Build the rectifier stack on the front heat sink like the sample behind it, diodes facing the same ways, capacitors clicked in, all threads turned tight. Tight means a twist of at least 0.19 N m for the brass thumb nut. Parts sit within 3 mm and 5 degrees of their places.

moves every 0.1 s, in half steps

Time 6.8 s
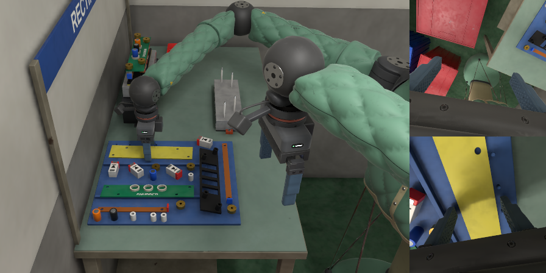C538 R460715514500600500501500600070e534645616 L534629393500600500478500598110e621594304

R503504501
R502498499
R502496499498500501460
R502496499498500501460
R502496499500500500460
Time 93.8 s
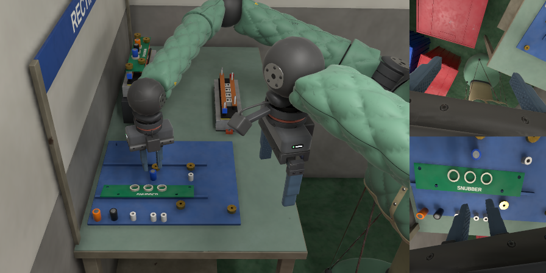C538 R467690463501600500594499534026e518623579 L534629393500600500478500598110e621594304

R448564404499492503500
R459562426499492503500
R473544457
R487522482500498500500
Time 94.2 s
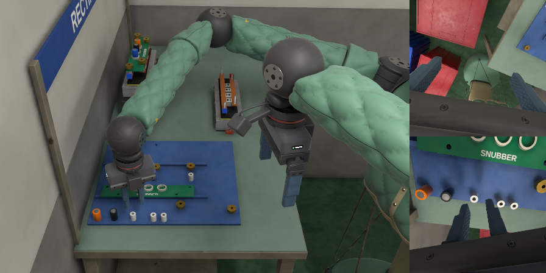C538 R458703446500600500592500539026e511630561 L534629393500600500478500598110e621594304

R497506497
hold
hold
R499498503
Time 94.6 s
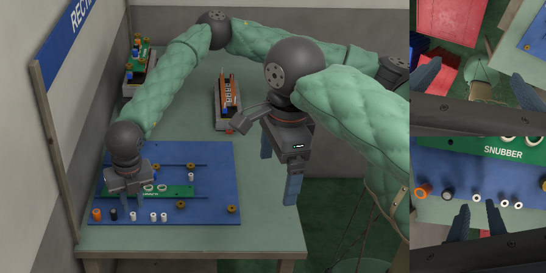C538 R458704445500600500592499539026e510631559 L534629393500600500478500598110e621594304

hold
R500502504499500503500
R498506507
R498518507e495516491
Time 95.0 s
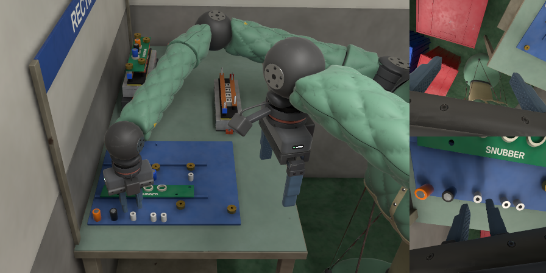C538 R457705445499600500592501539026e510632560 L534629393500600500478500598110e621594304

R498530505e493522488
R501536504e493524488
R501536504
R501524502
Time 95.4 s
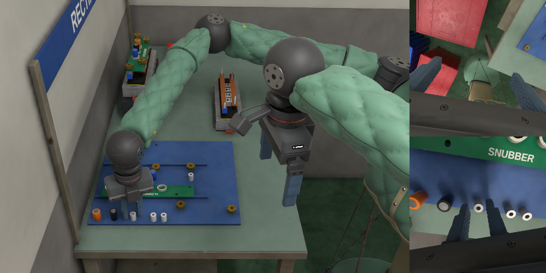C538 R457712446499600500592501539026e510635559 L534629393500600500478500598110e621594304

R503512501
hold
R503498503
R501496504500500500474
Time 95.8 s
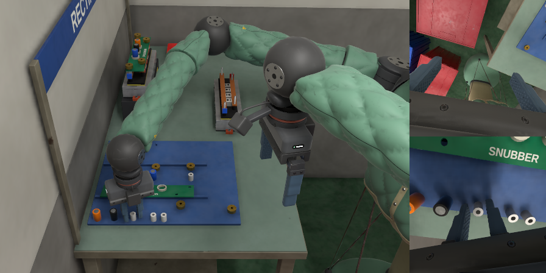C538 R457714446499600500592501539026e510636559 L534629393500600500478500598110e621594304

hold
R501498502
hold
hold
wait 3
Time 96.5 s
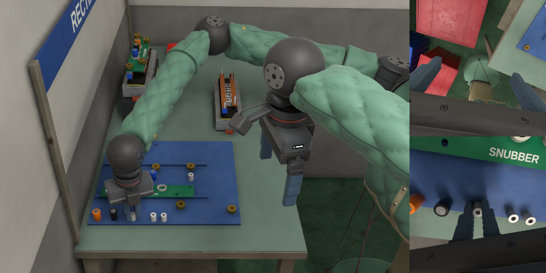C538 R457714446499600500592500539014e510636559 L534629393500600500478500598110e621594304

R505488507
R507476519
R517448545
R527426571498498501500
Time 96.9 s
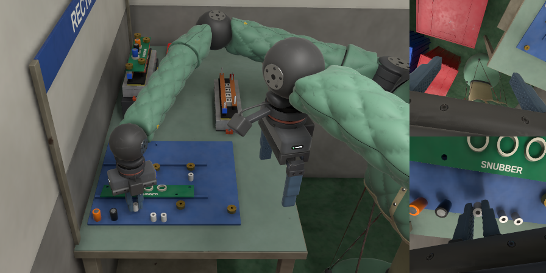C538 R459707452499600500592501539014e511633564 L534629393500600500478500598110e621594304

R538408599e534464590
R544404616499496498500e543466601
R547410623e548474604
R547422623501498497500e553484604
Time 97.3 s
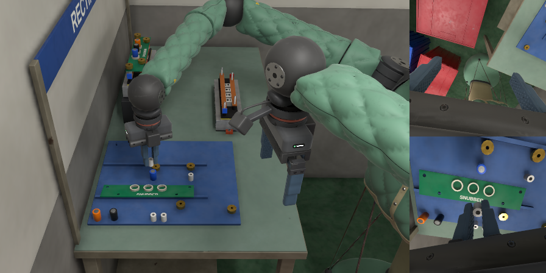C538 R468689476499600499591501541014e521625588 L534628393500600500478500598110e621594304

R546450621501498497500e556496601
R548472625502496499500e561506605
R548490625e562518601
R548496625502498499500e565526597
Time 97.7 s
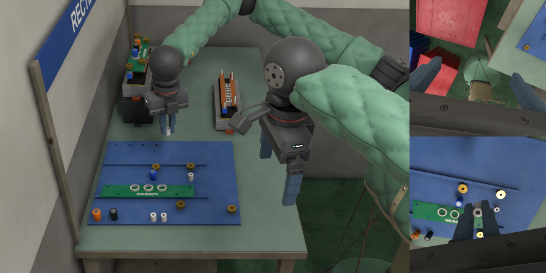C538 R476684498499600499590501543014e536625611 L534629393500600500478500598110e621594304

R546498626501498497500e570530595
R548498625501496497500e575532591
R548498625e581536589
R549498623500496500500e585538583
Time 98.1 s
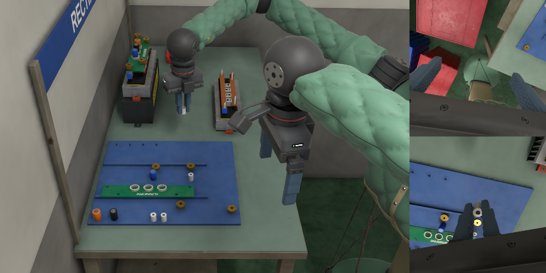C538 R486684525500600499589501545014e553632633 L534629393500600500478500598110e621594304

R546498621e587540576
R546498621502498499500e589542571
R546498621502498499500e591546564
R548498621502496499500e592546557
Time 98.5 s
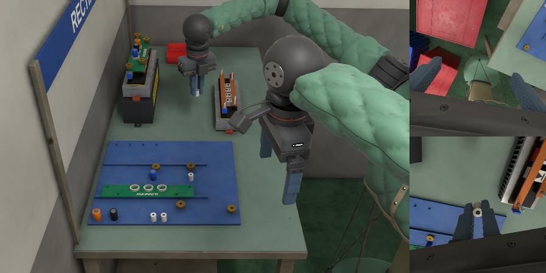C538 R497684555499600499588501547014e575641650 L534629394500600500478500598110e621594304

R549498623
R547496623500498500500
R549496623502498499500
R548496621502496499500
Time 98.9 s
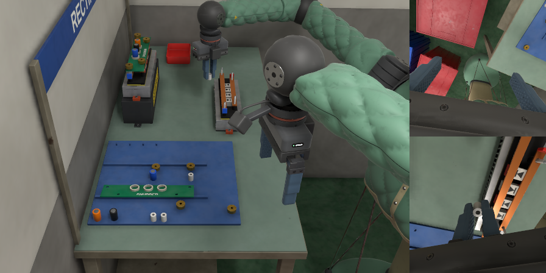C538 R506684578500600499587501549014e598654661 L534628394500600500478500598110e621594304

R545496618
R544498616502498499500
R541502602502498499500e577546516
R532508580e554538507
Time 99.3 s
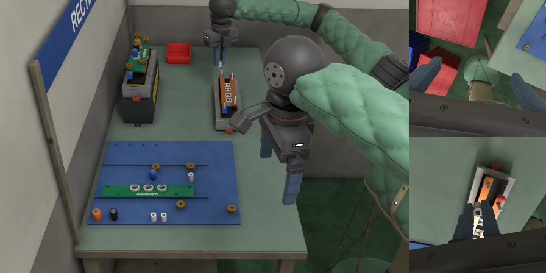C538 R515685604500600499586501551014e618665666 L534629394500600500478500598110e621594304

R521514550502498499500
R509514524
R505510509
hold
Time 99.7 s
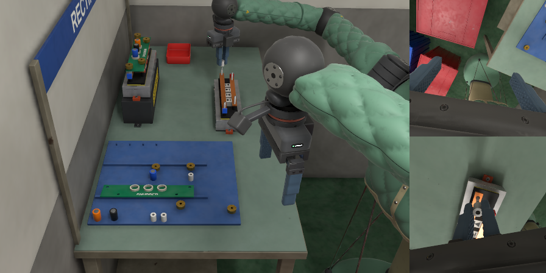C538 R517688610500600500586500551014e624669666 L534629393500600500478500598110e621594304

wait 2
R501498497
R502500495
R502504495
R503508497
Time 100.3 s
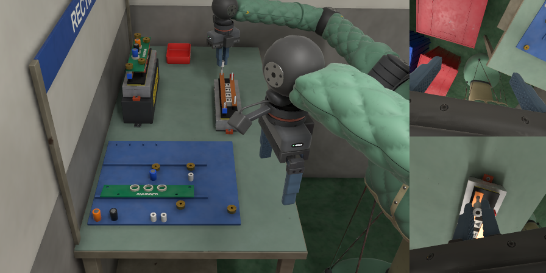C538 R517689609500600500586500551014e624669667 L534629394500600500478500598110e621594304

R502510499
R502508499
R502506499
R504504499
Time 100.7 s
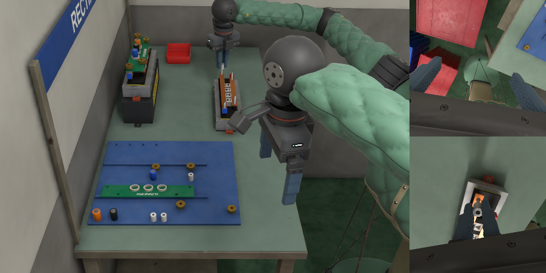C538 R517691609500600500586500551014e625669667 L534629394500600500478500598110e621594304

hold
hold
R501496497
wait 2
R502500499
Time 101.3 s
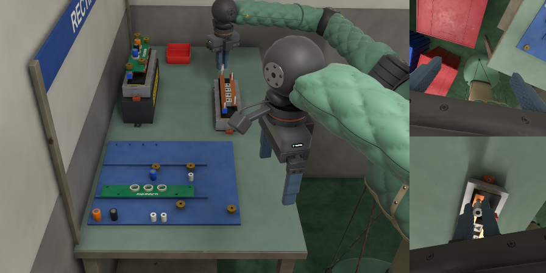C538 R517692609500600500586500551014e625669667 L534629393500600500478500598110e621594304

R502506499
R504516499
R504522499
R502518499
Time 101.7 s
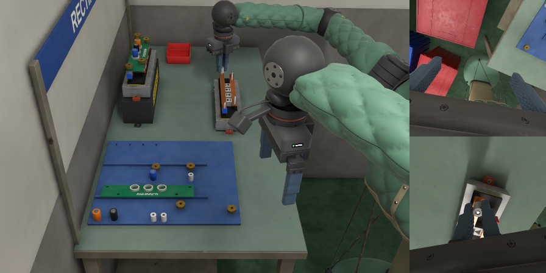C538 R517695609500600500586500551014e626669667 L534629394500600500478500598110e621594304

R502510499
R501504497
hold
hold
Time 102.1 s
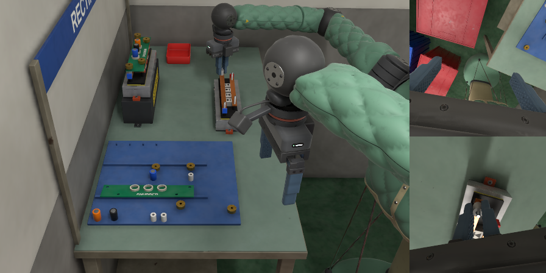C538 R517697609500600500586500551014e626669667 L534629393500600500478500598110e621594304

hold
R504498499498500501510
R504498499498500501506
hold
R502498499
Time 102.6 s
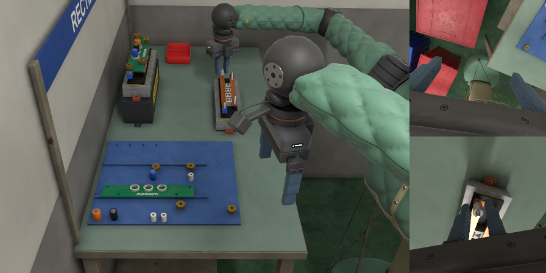C538 R517697609500600499586500551020e627669667 L534629394500600500478500598110e621594304

R502492499
R504482499
R502464495
R500444489e473490497
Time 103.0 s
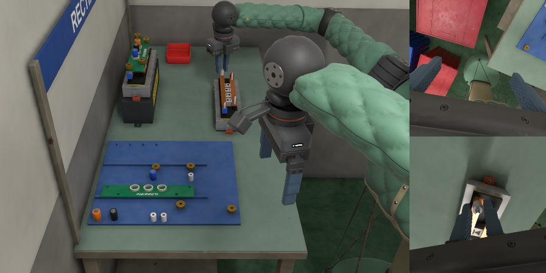C538 R517694609500600499586500551020e626669667 L534629394500600500478500598110e621594304

R496442474500504500500e460486496
R493454447503508501500
R488472417502510499500
R482484396500512500500
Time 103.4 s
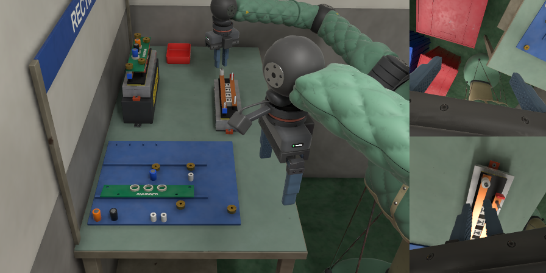C538 R515685599500600500588500547020e617664666 L534629393500600500478500598110e621594304

R478494380498512501500
R478498376498514501500
R479496373500514500506
R479496373500514500500e393442460
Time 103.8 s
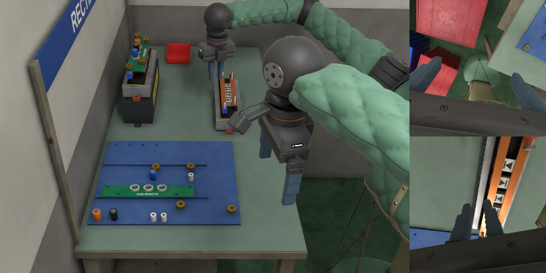C538 R511685577500600500592500539020e598654661 L534629393500600500478500598110e621594304

R479496371498514501500e392434451
R478494376498514501500
R478496376498512501500
R479496373498512501500
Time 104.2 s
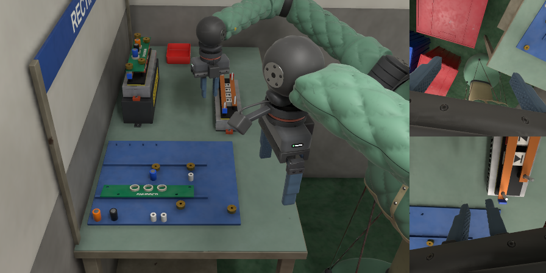C538 R506685550500600500595500530026e576641650 L534629393500600500478500598110e621594304

R479496377500514500500e394450425
R478496376500514500500e395448416
R478502374499514503500e399456410
R480514375499514503500e402470405
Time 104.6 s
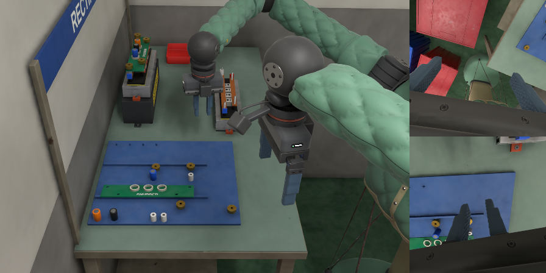C538 R500685520500600500598500519026e555631634 L534629393500600500478500598110e621594304

R479532373498514501500e401478398
R479554377498514501500e406488394
R481566389498512501500e417500399
R483566406498510501500
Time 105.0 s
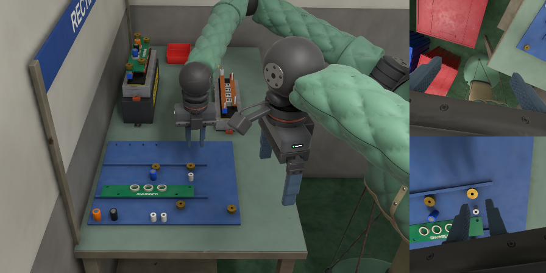C538 R496694497500600500600500510026e536627613 L534629393500600500478500598110e621594304

R487552432498508501500
R495532464
R499512487
hold
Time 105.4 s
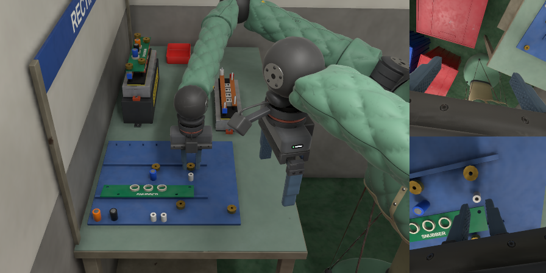C538 R494704484500600500600500505026e529629604 L534629393500600500478500598110e621594304

hold
hold
R500498500
hold
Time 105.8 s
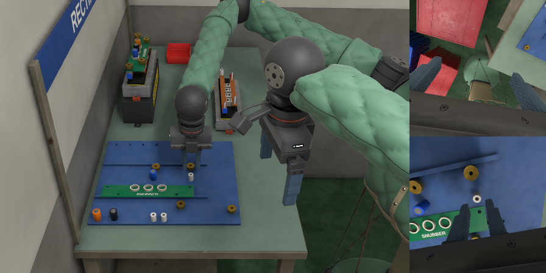C538 R493704484500600499600500505026e529629604 L534629393500600500478500598110e621594304

hold
R501498504
hold
hold
